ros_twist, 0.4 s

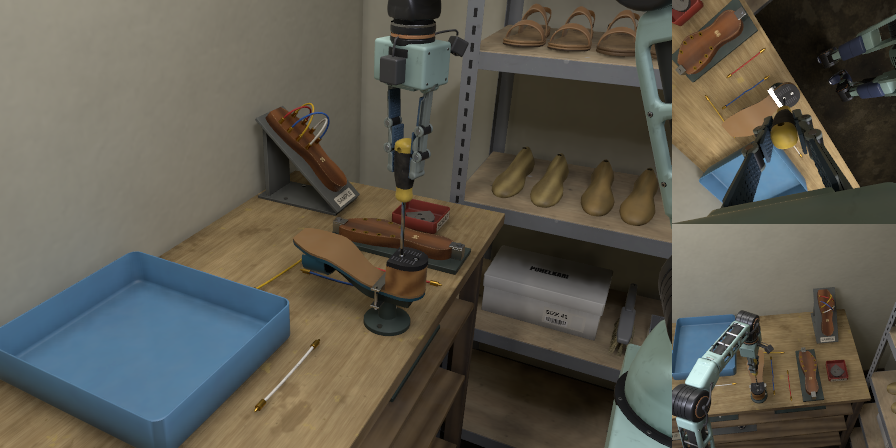R 458 -170 311, 0 -1 -100, -95 31 0, 30. Base. Camera 127 677 657, 42 -79 -45, -88 -47 0

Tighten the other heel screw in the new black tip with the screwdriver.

twist: {linear: {x: -0.001, y: -0.002, z: 0.000}, angular: {x: -0.01, y: -0.01, z: -2.24}}
gripper: {position: 0.021}
cmd_vel: {linear: {x: 0.000, y: 0.000}, angular: {z: 0.000}}
